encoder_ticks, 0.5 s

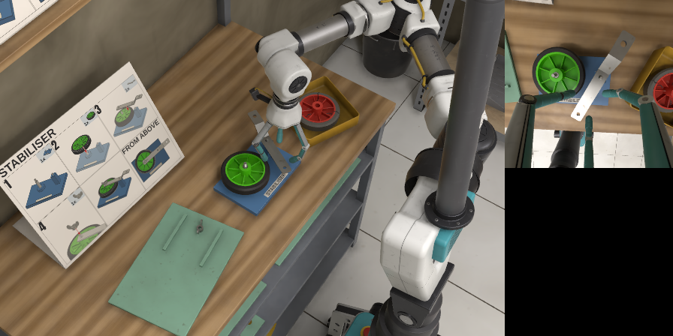R joints 104 50 -90 115 -87 91 5, 464 -141 888, 5 1 -100, -49 -87 -3, 62, tips 0 -38 199, 32 19 199, -32 18 199. Torso joints 251. Camera -55 761 2287, 32 -48 -82, -83 -55 0
3227,2616,1019,3360,1056,3082,2101,62,0,-38,199,32,19,199,-32,18,199,251

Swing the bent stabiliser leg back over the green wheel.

3211,2603,1010,3328,1067,3085,2082,64,0,-38,199,33,19,199,-33,19,200,251
